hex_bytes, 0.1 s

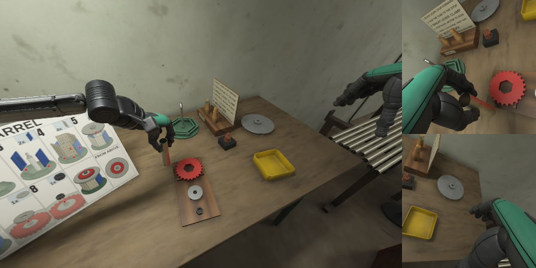R 355 190 285, 0 100 0, 0 0 100, 96, tips 15 -12 123, 21 106 124, 4 106 125, -13 107 122, -28 104 102. L -117 335 331, -1 100 -1, -54 -1 -84, 17, tips 15 -31 124, 24 -62 126, 6 -63 125, -10 -43 56, -22 -41 51. Base. Head 0 36. Camera 495, 0 66 75, 100 0 0

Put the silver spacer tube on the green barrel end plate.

800800800800800800000800800800800800800800800800800800800800800800800800800800800800FAE8008008008008008008008008008008008008008008008627D4797800800
